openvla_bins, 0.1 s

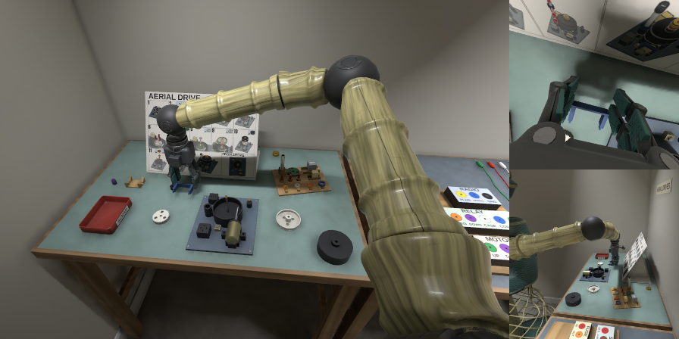R -237 35 869, 0 77 63, 99 10 -12, 61. Base. Head -27 39. Camera 1443, 0 -77 -63

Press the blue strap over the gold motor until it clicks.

127 140 113 128 126 128 115 128 128 128 128 128
